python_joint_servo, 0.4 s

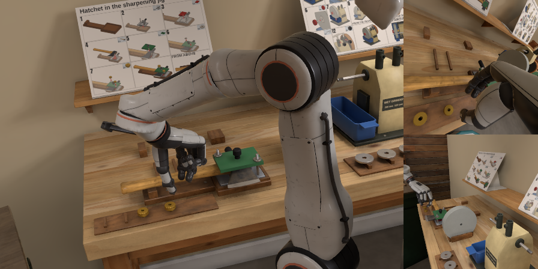R joints 34 0 117 -63 75 78, 371 -369 92, -1 -1 -100, -40 -91 1, 41, tips 21 35 177, 34 98 178, 9 97 178, -14 57 93, -31 55 84. Torso joints 357. Base. Camera 142 664 743, 13 -88 -45, -99 -10 -10
arm.servo_j([0.596, -0.009, 2.046, -1.103, 1.302, 1.369])
arm.gripper.move(0.041)
arm.move_thumb(0.021, 0.035, 0.177)
arm.move_index(0.034, 0.098, 0.178)
arm.move_middle(0.009, 0.097, 0.178)
arm.move_ring(-0.014, 0.057, 0.093)
arm.move_little(-0.031, 0.055, 0.084)
torso.move(0.357)
base.move(0.000, 0.000, 0.000)

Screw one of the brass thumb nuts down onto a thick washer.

arm.servo_j([0.546, 0.054, 2.031, -1.097, 1.298, 1.438])
arm.gripper.move(0.036)
arm.move_thumb(0.021, 0.037, 0.177)
arm.move_index(0.034, 0.095, 0.177)
arm.move_middle(0.009, 0.095, 0.178)
arm.move_ring(-0.014, 0.057, 0.094)
arm.move_little(-0.030, 0.056, 0.084)
